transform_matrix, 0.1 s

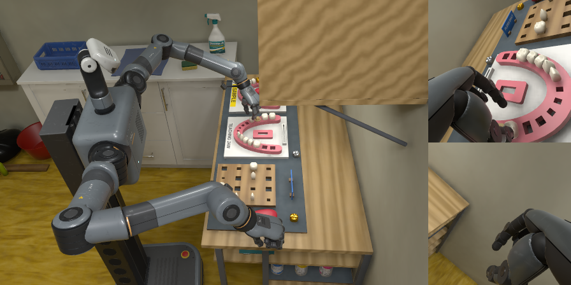R 540 -428 330, 0 -1 -100, 100 -1 0, 13, tips 17 26 123, 25 66 125, 6 44 75, -13 40 67. L 556 404 98, 0 0 -100, -65 76 0, 18, tips 16 -21 123, 25 -67 125, 6 -45 64, -14 -43 57. Camera 473 -1008 1270, -6 73 -69, 100 -1 -9
right matrix: 0.006 1.000 -0.004 0.540 1.000 -0.006 -0.008 -0.428 -0.008 -0.004 -1.000 0.330; gripper: 0.013; thumb: 0.017 0.026 0.123; index: 0.025 0.066 0.125; middle: 0.006 0.044 0.075; ring: -0.013 0.040 0.067
left matrix: -0.758 -0.652 -0.001 0.556 -0.652 0.758 0.004 0.404 -0.002 0.004 -1.000 0.098; gripper: 0.018; thumb: 0.016 -0.021 0.123; index: 0.025 -0.067 0.125; middle: 0.006 -0.045 0.064; ring: -0.014 -0.043 0.057

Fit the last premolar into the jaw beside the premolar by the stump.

right matrix: 0.006 1.000 -0.005 0.539 1.000 -0.006 -0.009 -0.429 -0.009 -0.005 -1.000 0.330; thumb: 0.017 0.025 0.123; index: 0.025 0.067 0.125; middle: 0.006 0.043 0.074
left matrix: -0.682 -0.731 -0.002 0.539 -0.731 0.682 0.004 0.363 -0.001 0.004 -1.000 0.113; gripper: 0.028; thumb: 0.017 -0.016 0.123; index: 0.026 -0.075 0.125; middle: 0.006 -0.045 0.070; ring: -0.014 -0.042 0.063
